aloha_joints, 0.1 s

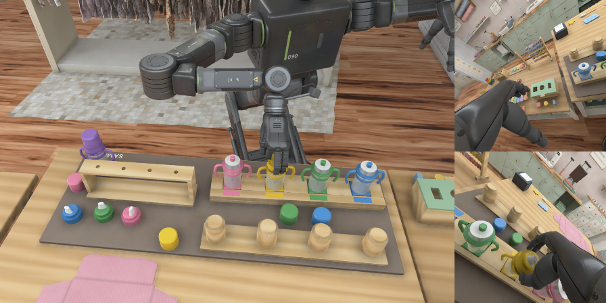R joints 99 59 -92 133 56 -91 92, 430 -228 142, -1 0 -100, 95 -32 -1, 52, tips 15 14 125, 23 81 126, 6 81 126, -10 41 56, -22 41 51. L joints 117 64 -64 127 91 -104 62, 374 245 351, 0 0 -100, -100 0 0, 96, tips 15 12 123, 21 -106 124, 4 -106 125, -13 -107 122, -28 -104 102. Torso joints 233. Base. Camera 1028 -556 855, -67 20 -71, 30 95 -1
[2.037, 1.109, -1.120, 2.208, 1.595, -1.807, 1.075, 1.00, 0.015, 0.012, 0.123, 0.021, -0.106, 0.124, 0.004, -0.106, 0.125, -0.013, -0.107, 0.122, -0.028, -0.104, 0.102, 1.731, 1.033, -1.605, 2.320, 0.969, -1.587, 1.603, 0.54, 0.015, 0.014, 0.125, 0.023, 0.081, 0.126, 0.006, 0.081, 0.126, -0.010, 0.041, 0.056, -0.022, 0.041, 0.051, 0.233, 0.000, 0.000, 0.000]

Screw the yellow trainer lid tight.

[2.037, 1.109, -1.120, 2.208, 1.594, -1.807, 1.075, 1.00, 0.015, 0.012, 0.123, 0.021, -0.106, 0.124, 0.004, -0.106, 0.125, -0.013, -0.107, 0.122, -0.028, -0.104, 0.102, 1.711, 1.191, -1.582, 2.305, 1.051, -1.240, 1.064, 0.64, 0.015, 0.009, 0.125, 0.024, 0.084, 0.126, 0.006, 0.084, 0.126, -0.010, 0.040, 0.060, -0.022, 0.040, 0.054, 0.233, 0.000, 0.000, 0.000]
